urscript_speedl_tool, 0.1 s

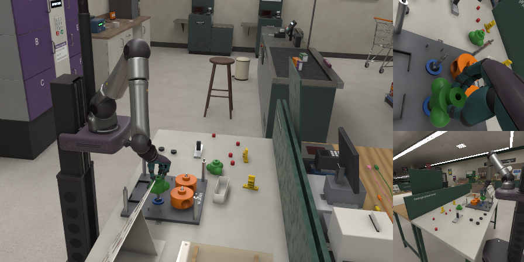R -136 826 1366, 1 100 0, 56 0 83, 27, tips 14 25 124, 23 67 125, 5 67 125, -10 43 56, -22 41 51. Base. Camera 964, 1 40 91, 100 -4 0

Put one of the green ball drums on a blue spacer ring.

speedl(in_tool([0.002, -0.001, 0.099, 0.00, 0.00, 0.00]), a=5)
rq_move(222)
set_thumb([0.000, 0.000, 0.000])
set_index([0.000, 0.000, 0.000])
set_middle([0.000, 0.000, 0.000])
set_ring([0.000, 0.000, 0.000])
set_little([0.000, 0.000, 0.000])
set_base([0.000, 0.000, 0.00])
